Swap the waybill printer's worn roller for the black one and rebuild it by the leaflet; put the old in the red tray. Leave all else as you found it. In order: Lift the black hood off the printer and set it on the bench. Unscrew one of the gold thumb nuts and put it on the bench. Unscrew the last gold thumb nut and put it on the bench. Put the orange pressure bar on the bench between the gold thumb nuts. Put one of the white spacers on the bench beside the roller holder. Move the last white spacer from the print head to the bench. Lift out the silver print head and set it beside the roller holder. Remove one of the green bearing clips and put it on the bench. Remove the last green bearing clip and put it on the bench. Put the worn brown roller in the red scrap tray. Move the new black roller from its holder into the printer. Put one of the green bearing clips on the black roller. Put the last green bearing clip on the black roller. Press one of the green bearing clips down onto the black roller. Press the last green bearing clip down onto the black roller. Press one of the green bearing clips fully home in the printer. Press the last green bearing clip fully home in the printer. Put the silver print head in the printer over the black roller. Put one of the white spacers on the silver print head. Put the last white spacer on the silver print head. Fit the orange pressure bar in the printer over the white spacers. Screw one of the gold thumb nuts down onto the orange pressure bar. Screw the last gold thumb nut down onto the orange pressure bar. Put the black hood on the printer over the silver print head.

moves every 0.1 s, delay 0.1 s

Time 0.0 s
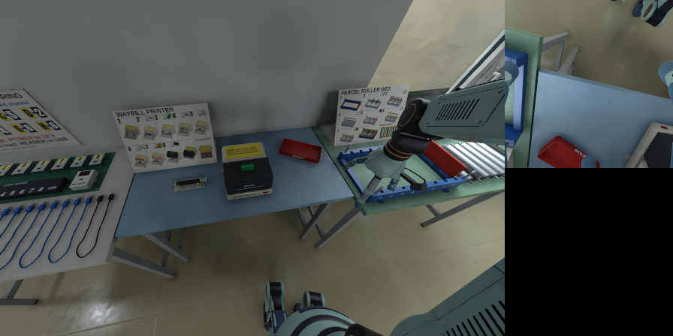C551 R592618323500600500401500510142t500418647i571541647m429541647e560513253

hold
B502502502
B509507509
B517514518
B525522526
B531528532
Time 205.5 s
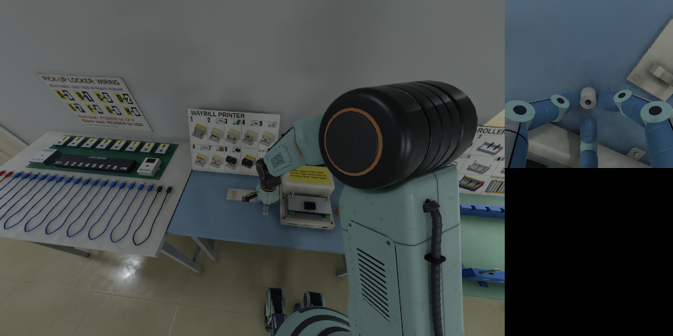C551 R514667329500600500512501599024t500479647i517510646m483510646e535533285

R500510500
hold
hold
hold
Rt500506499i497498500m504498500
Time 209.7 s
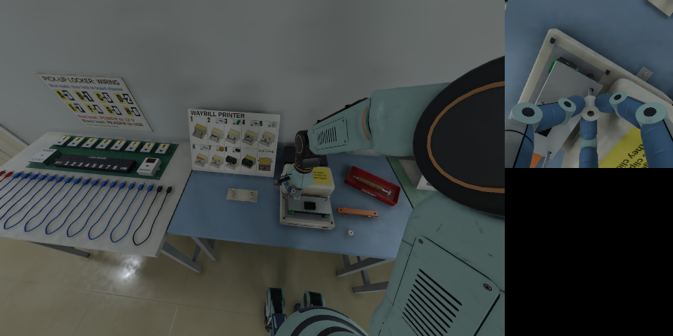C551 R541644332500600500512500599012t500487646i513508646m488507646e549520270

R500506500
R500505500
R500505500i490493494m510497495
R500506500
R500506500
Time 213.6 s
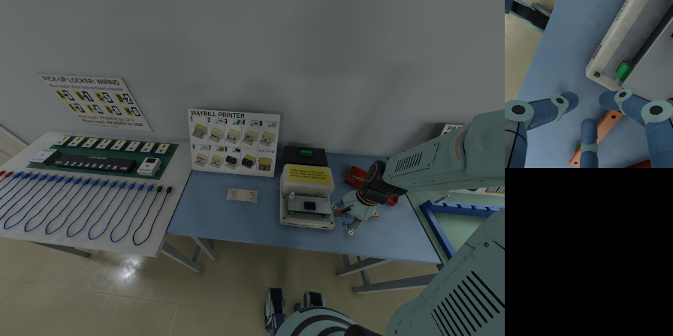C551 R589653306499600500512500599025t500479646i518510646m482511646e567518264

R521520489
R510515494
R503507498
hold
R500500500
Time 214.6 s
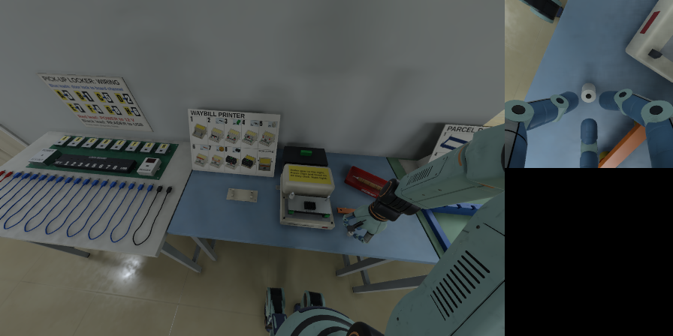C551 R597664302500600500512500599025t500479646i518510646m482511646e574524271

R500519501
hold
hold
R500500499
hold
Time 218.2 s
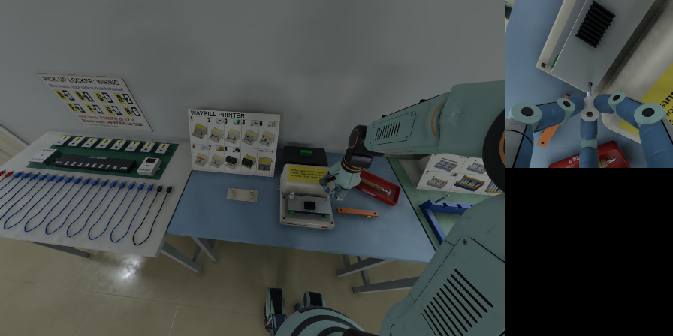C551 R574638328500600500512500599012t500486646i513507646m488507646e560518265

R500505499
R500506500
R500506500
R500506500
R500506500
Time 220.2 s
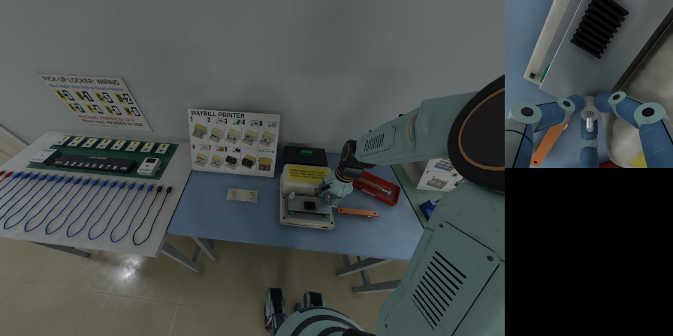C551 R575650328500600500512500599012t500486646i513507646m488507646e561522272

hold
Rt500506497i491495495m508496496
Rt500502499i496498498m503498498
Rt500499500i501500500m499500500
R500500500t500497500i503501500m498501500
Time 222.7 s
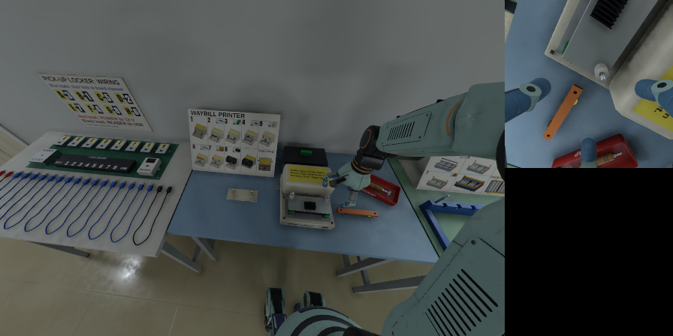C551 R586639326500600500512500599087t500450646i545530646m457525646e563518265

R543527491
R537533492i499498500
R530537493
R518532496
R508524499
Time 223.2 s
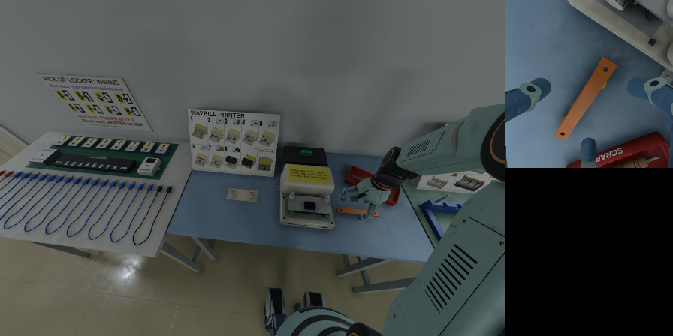C551 R604656321499600499512501599084t500450646i544526646m457525646e574526274

R502513500
hold
hold
hold
Rt500507500i502501500m498502500
Rt500503502
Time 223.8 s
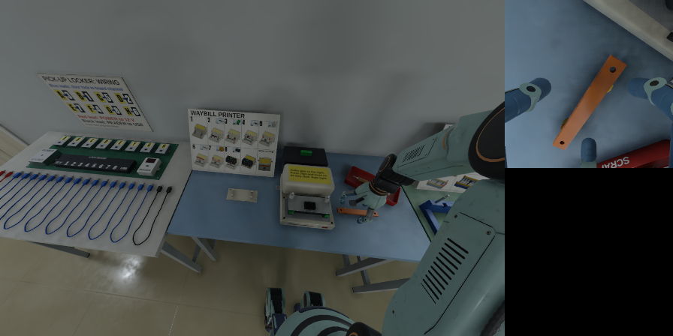C551 R604659322500600500512500599084t500451646i544526646m457525646e575528276

Rt500503502
Rt500503502
hold
Rt500505501
Rt500505500
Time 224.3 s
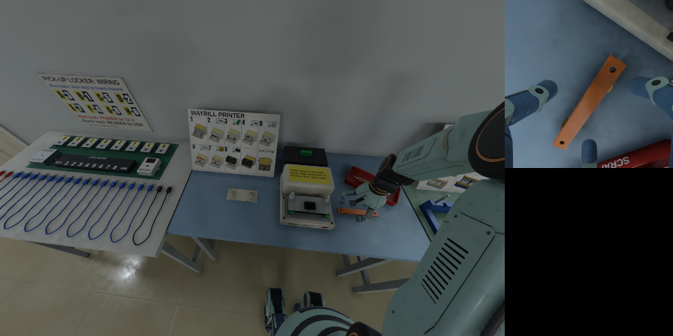C551 R604659322500600500512500599082t500457649i545526646m455526646e575528276

Rt500506500
Rt500506500
Rt500505500
Rt500505500
Rt500506500
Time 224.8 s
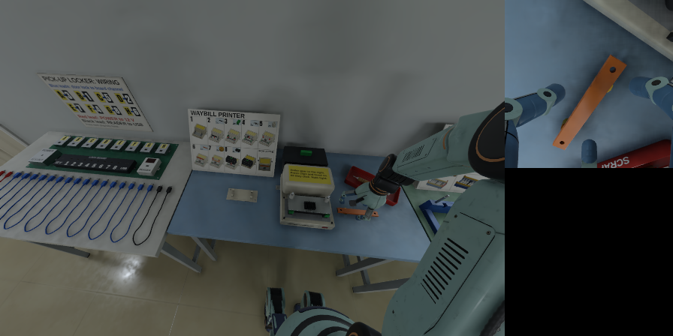C551 R604659322500600500512500599076t500466649i545526646m455526646e575528276

R500502500t500508500
R500509501t500508499
R499517502t500509499
R499522502t500509498
R500523501t500509498
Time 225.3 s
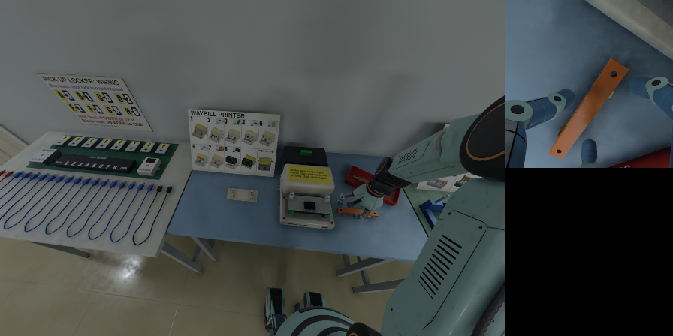C551 R604665322500600499512501599068t500478648i545526646m455526646e577531280

R500514500t500506499
R500504500
hold
R500500500
Rt500506499i493496500m507496500
R500500500500501500500t500509497
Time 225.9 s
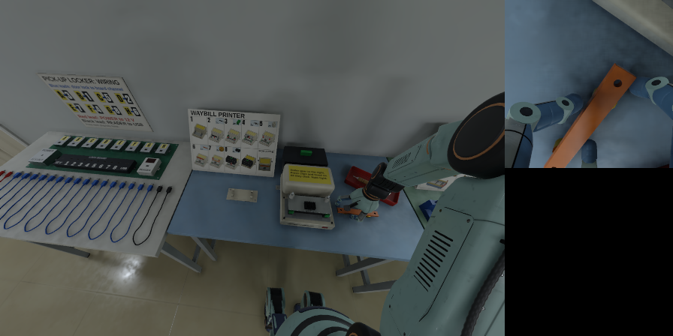C551 R604669322500600500512500599064t500485647i545526646m455526646e578533282

Rt500510497i493496500m506496500
Rt500510496i494496500m505496500
Ri494494500m505494501
Rt500509496i494492499m504493500
Rt500509496i495490499m504491500
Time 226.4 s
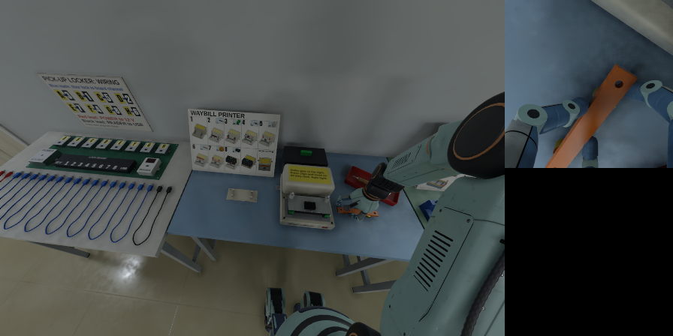C551 R604669322500600500513500599052t500491645i539525647m461525647e578533282

Ri495489499m505489499
Rt500510496
hold
hold
hold
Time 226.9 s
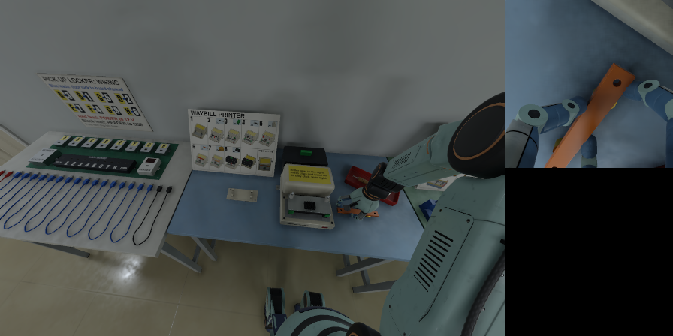C551 R604669322500600500513500599051t500490647i539523647m461523647e578533282

R500493500
R500485500
R500478500
R499472500
R496463500
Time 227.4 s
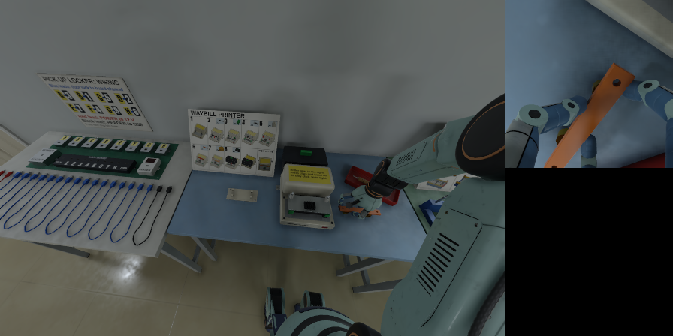C551 R604662322500600500513500599051t500489647i539523647m461522647e576528277

R491457501
R480458502
R469462504
R460470506
R454478506
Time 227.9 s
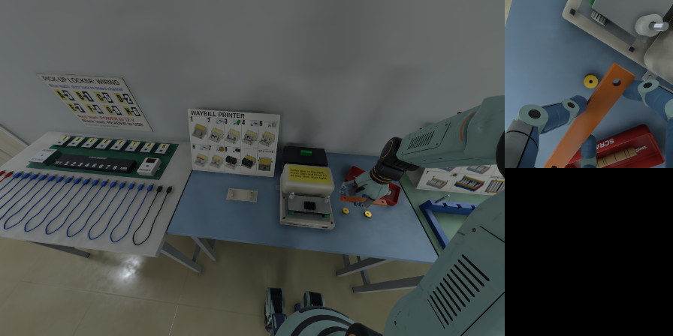C551 R594640324500600500513500599051t500489647i539523647m461522647e565518265

R452485506
R451490507
R449495508
R449500507
R451505506
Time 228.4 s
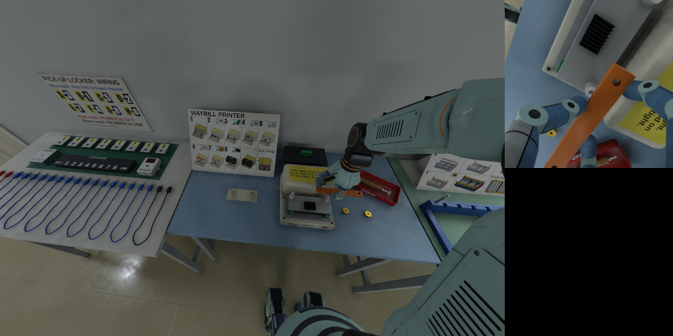C551 R567634328501600500512500599051t500489647i539523647m461522647e556516261

R457510506
R470514505
R483514503
R493509500
R499503500
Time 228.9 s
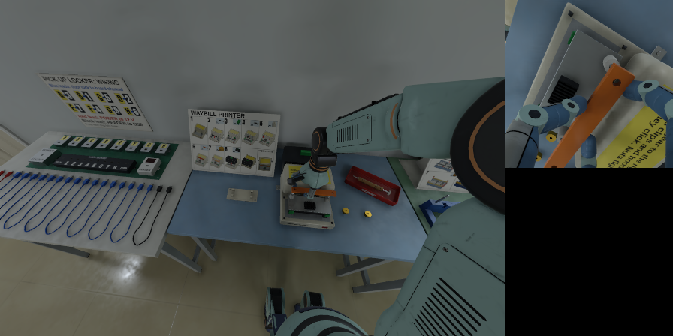C551 R550640330500600499513501599051t500489647i539523647m461522647e552518266

hold
R500500500
hold
R500502500
R500504500500499500500
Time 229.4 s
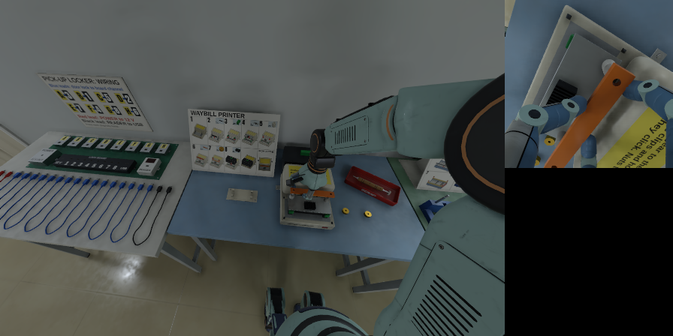C551 R550641330500600500512500599051t500489647i539523647m461522647e552518266

R500506500
R500506500
R500506501
R500505500
R500505500
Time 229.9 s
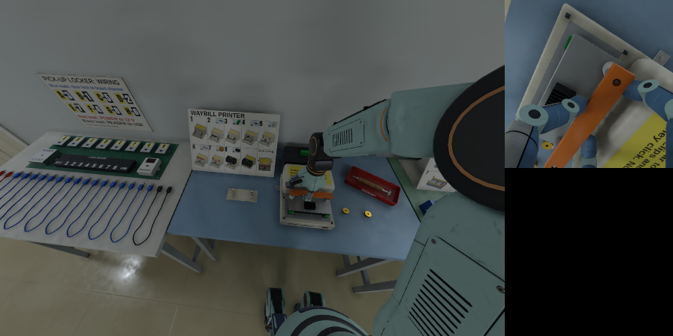C551 R550644330500600500512500599051t500489647i539523647m461522647e552519268

R500505500
R500506500
R500506500
R500504500
R500502500
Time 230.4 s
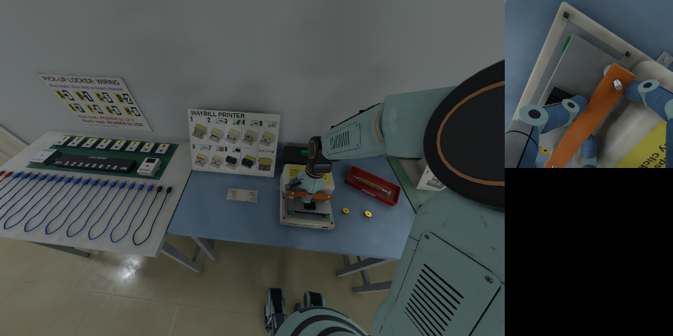C551 R550647330500600500512500599051t500489647i539523647m461522647e552520270

hold
hold
Rt500502498i505503500m496502500
Rt500496499i508505500m493504500
Ri509505500m492504500
Rt500496499i509504500m492504500
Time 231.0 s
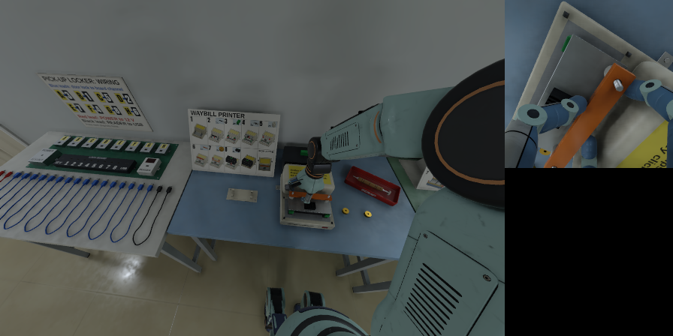C551 R550647330500600500512500599058t500487646i543525647m458524647e552520270

Rt500495501m495503500
Rt500498501i503502500m499501500
Ri498501499m504500499
hold
Ri495499500m504499500
Ri492499500m505499501
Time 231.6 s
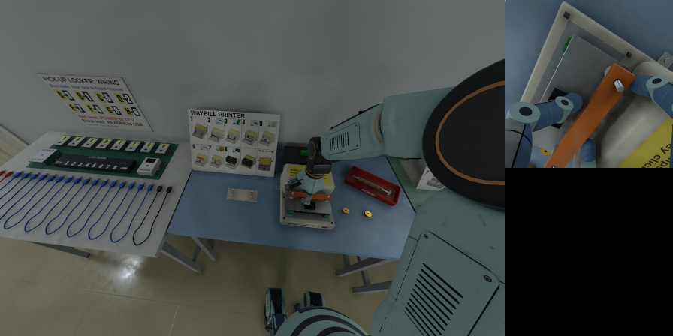C551 R550647330500600500512500599064t500484647i547526647m456525647e552520270

Ri491499500m506499501
Ri492500500m506499501
R500499500
R500493500i501502501m500501500
R500486500i507503500m497501499
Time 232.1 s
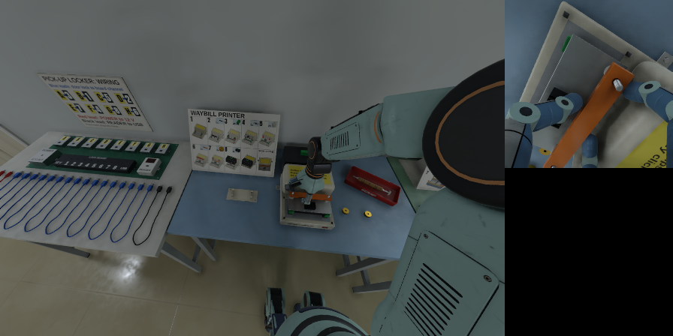C551 R550646330500600500512500599054t500484647i537524647m462524648e552520270

R500487500i508502500m496501499
R500493500t500501500i505500500m496501499
Ri502499500
Rm498501500
R500500500t500496500i499499500m502498500
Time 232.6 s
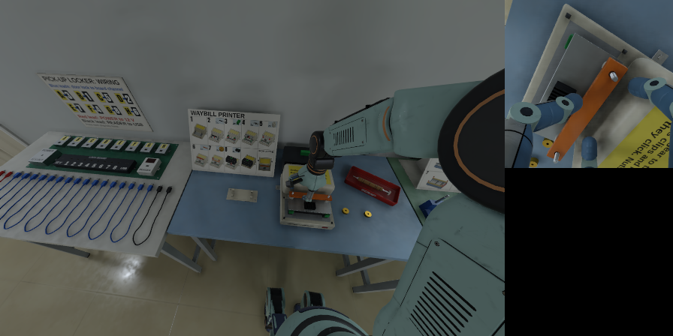C551 R550642330500600500512500599061t500484647i544526647m458525647e552519267

R506496499500499500500t500491500i490494500m510494500
R515491498500498500500
R528490496500497500500i490494499m511494499
R541491495500496500500i489494499m511493499
R549494495500495500500i489494500m511493500
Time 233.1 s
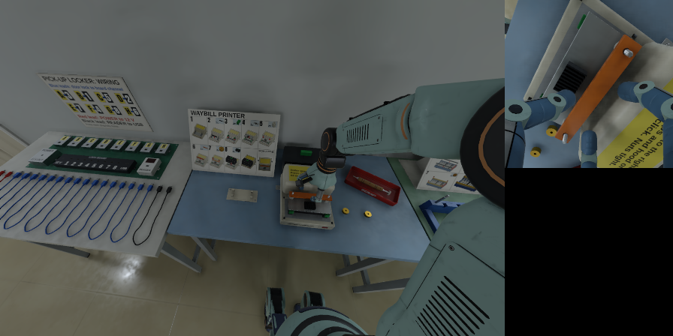C551 R562638328499600500507500600049t500476647i533519647m470518647e556517264

R551498495500494499500i489494500m505497500
R552504494500494499500i496497500m504498500
R552509494500494499500i496497500m503499500
R549517495500495499500
R545526495500495499500
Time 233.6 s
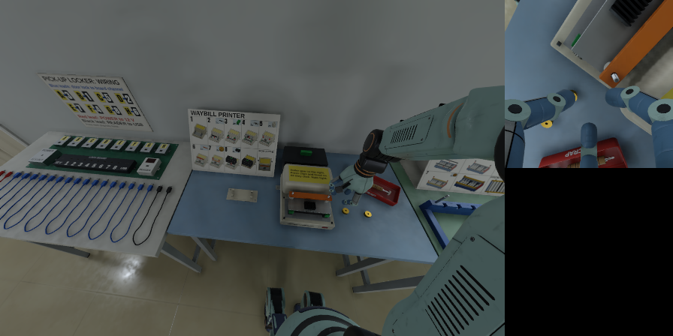C551 R589641325499600500497500600035t500476647i523513647m478513647e565519266

R535535496500496499500
R524541498500498499500
R513537499500499499500
R504527500
R500515500
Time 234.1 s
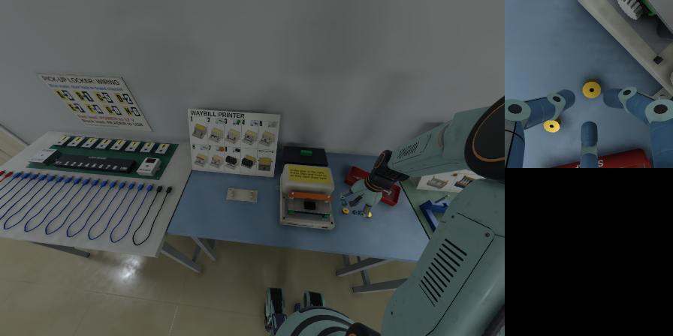C551 R601660324500600500492500600034t500476647i522512647m478513647e574528277

hold
hold
R500509503
R500518505
R501523504
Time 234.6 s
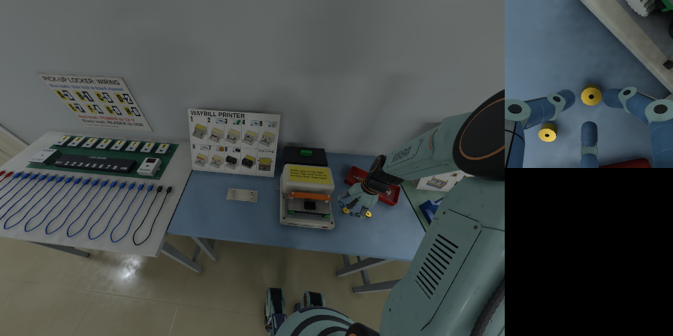C551 R601665325500600500492500600034t500476647i522512647m478513647e575531281

R500522502
R500514500
hold
hold
R500500500
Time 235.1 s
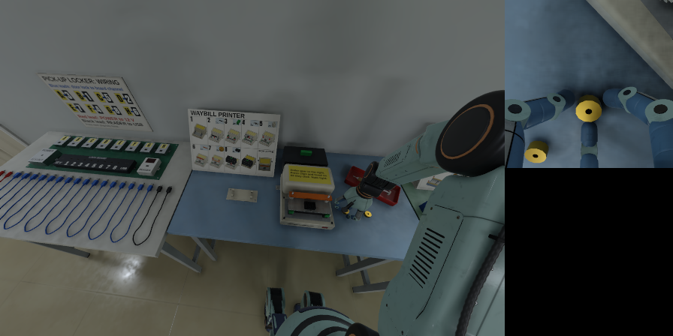C551 R601671325500600500492500600034t500476647i522512647m478513647e577535284

Rt500506500i495498500m504497500
hold
Rt500506500i495497500m505497500
Rt500506500i495497500m505497500
Rt500506500i495497500m505497500
Rt500502499i498499499m501499499
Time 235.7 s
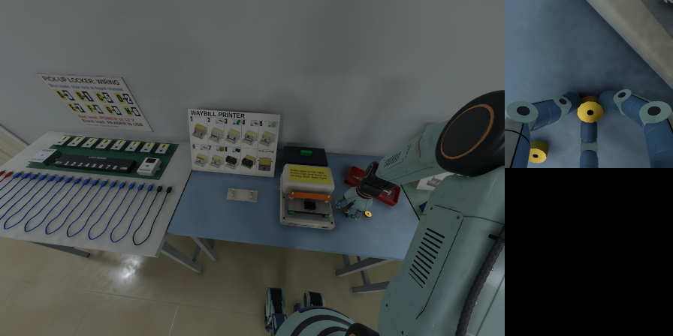C551 R601671325500600500492500600022t500482648i517510648m483510647e577535284

Rt500505497i494496496m505497497
Rt500508495i490494494m509495494
R500499500t500510495i487492493m512493494
R500490500
R500481500i488492494m511494495
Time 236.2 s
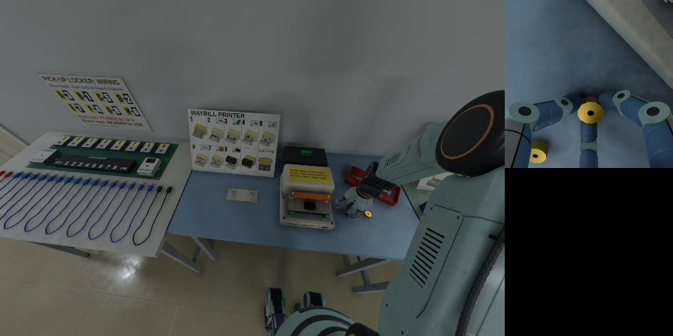C551 R601671325500600500492500600019t500484646i516510647m484509646e577534283

R500473500
R499466500500498500500
R495458500500492500500
R489455501500483500500
R478457502499469500500
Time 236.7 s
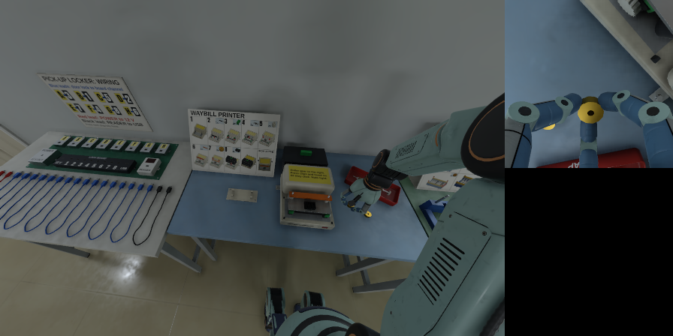C551 R599652325500600501484500599019t500484646i516510647m485509646e570524272

R469464504499457500500
R464473504499451500500
R463480504500450501500
R463486505500449501500
R463489505499449500500
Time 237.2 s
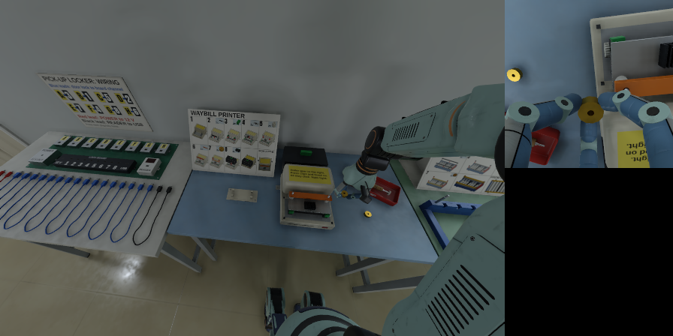C551 R582636328500600500416500554019t500484646i516510647m485509646e561517263

R463492504499449500500
R464494504500449501500m511495495
R464496504500449501500
R464498504500450501500
R463500505500449501500
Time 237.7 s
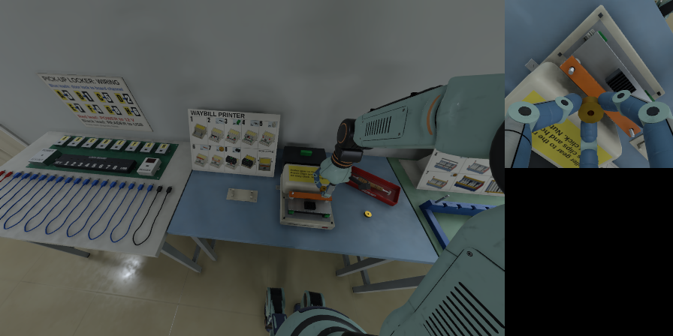C551 R562633330501600500408501461019t500484646i516510647m485509646e555516262

R464502505500450501500
R465505504500450500500
R466508504500452500500
R475511503500464501500
R484513502500478501500
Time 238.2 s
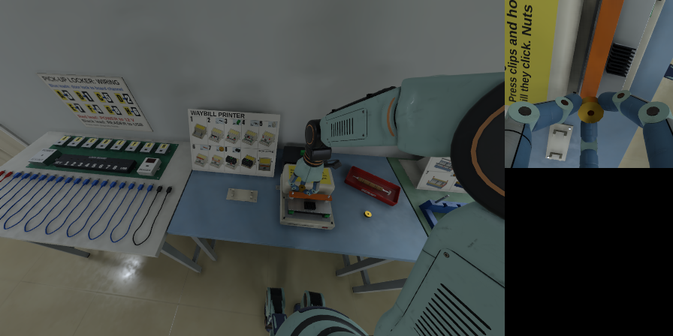C551 R543635333501600500475500403019t500484646i516510647m485509646e550518266

R493508501500490501500
hold
hold
R501500499
hold
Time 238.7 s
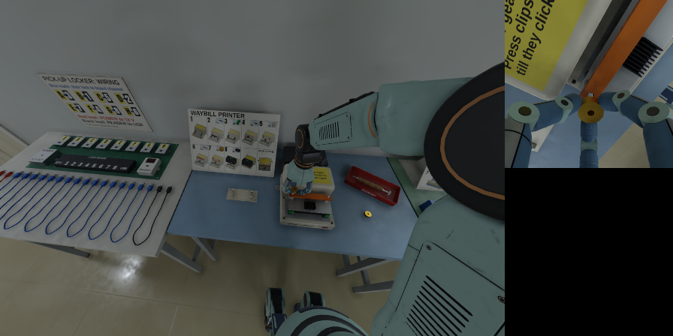C551 R540638333500600500488500401019t500484646i516510647m485509646e550519267

R500502500
R500505501
R500506500
R501505500
R500505500m511496495
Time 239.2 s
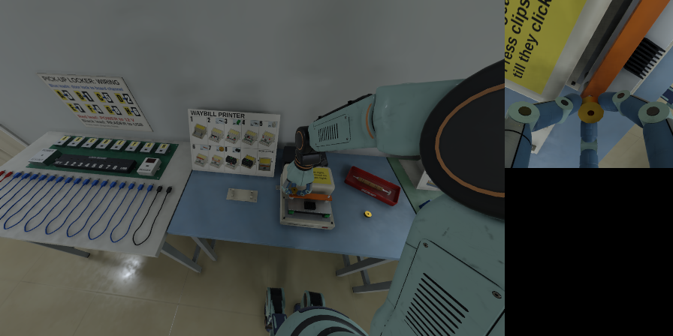C551 R540640333500600500488500401019t500484646i516510647m485509646e549519269

R500505500
R500506500
R500504500
R500502500
hold
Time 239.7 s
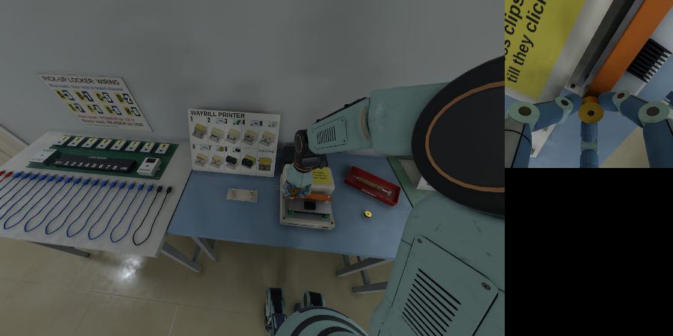C551 R540643333500600500488500401019t500484646i516510647m485509646e549520270

hold
R501500500500524500500t500510495i486490492m514494493
R501500500500549500500t500512494i483489490m516493491
R501500499500559500500t500513494m516492491
R500500499500559500500i482489490
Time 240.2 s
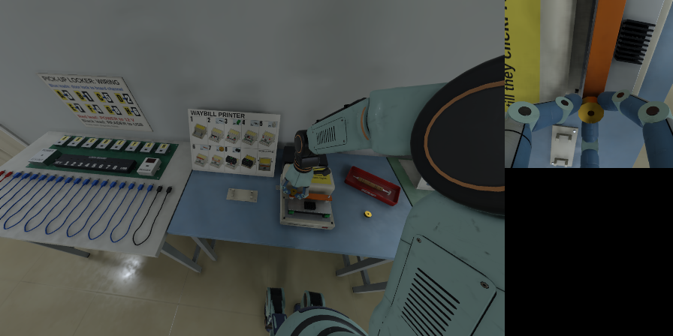C551 R540643333500600500436500424019t500484646i517509647m485510646e549520270

R500500500500559500500i482490490
R500500500500559500500
R500500500500559500500
R499500500500559500500
R499500500500560500500
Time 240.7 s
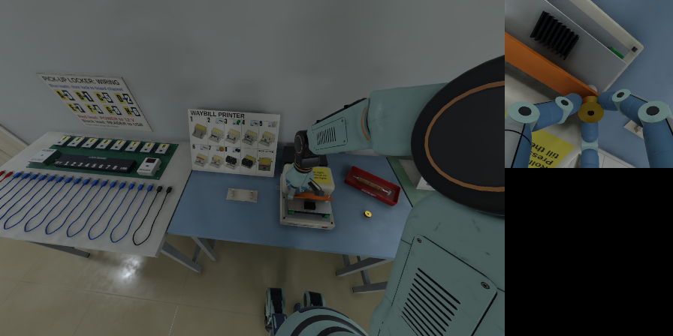C551 R540643333500600500403500524019t500484646i517509647m486509646e549520270

R499500500500559500500
R499500501500559500500
R499500501500559500500
R499500501500560500500i481491490m514492493
R499500502501560500500
